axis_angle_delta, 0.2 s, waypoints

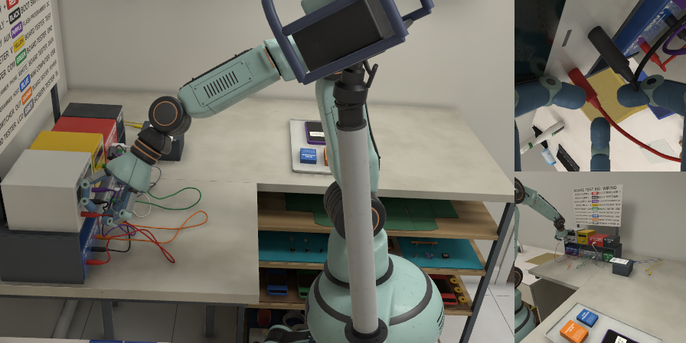R 442 303 998, 38 55 -74, -77 -25 -59, 29, tips 0 -22 130, 20 12 132, -19 11 133. Base. Camera -117 1117 1683, 24 -83 -51, -95 -31 6

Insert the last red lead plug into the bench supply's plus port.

position: -1.3 -0.5 0.8; rotation: 0.04 0.45 0.89 0.1; gripper: 3.8; thumb: 0.0 -1.5 0.5; index: -0.1 -0.1 0.0; middle: 0.0 0.0 0.0
base: 0.0 0.0 0.0
